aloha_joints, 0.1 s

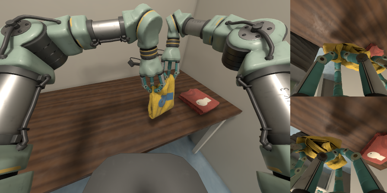R joints 118 10 -118 48 -92 132 -121, 558 -118 1034, -27 4 -96, 26 -96 -12, 0, tips 0 -2 147, 5 5 148, -12 8 146. L joints 116 12 -91 89 -99 104 46, 467 -34 1034, 5 -14 -99, 100 0 5, 6, tips 0 13 145, 4 -3 147, -12 -10 142. Torso joints 248. Base. Head 0 40. Camera 112 0 1293, 76 0 -65, 0 -100 0
[2.030, 0.208, -1.585, 1.561, -1.722, 1.821, 0.795, 0.04, 0.000, 0.013, 0.145, 0.004, -0.003, 0.147, -0.012, -0.010, 0.142, 2.063, 0.176, -2.064, 0.842, -1.612, 2.301, -2.106, 0.00, 0.000, -0.002, 0.147, 0.005, 0.005, 0.148, -0.012, 0.008, 0.146, 0.248, 0.000, 0.000, 0.000, 0.000, 0.699]

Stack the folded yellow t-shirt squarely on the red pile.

[2.028, 0.195, -1.590, 1.542, -1.722, 1.823, 0.787, 0.21, 0.000, -0.017, 0.126, -0.032, 0.019, 0.108, 0.013, 0.007, 0.121, 2.057, 0.177, -2.071, 0.828, -1.614, 2.306, -2.125, 0.34, 0.000, 0.030, 0.121, -0.033, -0.019, 0.107, 0.025, -0.014, 0.112, 0.248, 0.007, -0.012, -0.021, 0.000, 0.699]
